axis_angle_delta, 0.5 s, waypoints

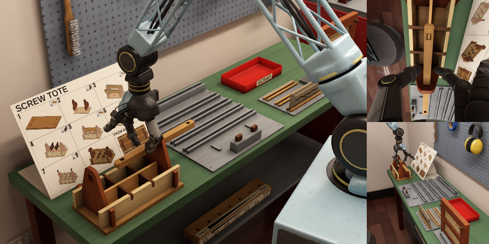R 686 -59 145, 0 0 -100, 97 -25 0, 31, tips 0 -28 176, 30 122 159, 0 26 178, -30 124 157. Camera -75 1000 1043, 43 -73 -54, -86 -51 0

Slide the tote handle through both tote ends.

position: 0.1 0.0 -1.3; rotation: 0.36 -0.93 0.11 0.3; gripper: 1.6; thumb: 0.0 0.8 0.0; index: 0.0 0.3 -0.3; middle: 0.0 -0.8 0.0; ring: 0.0 -0.1 0.1
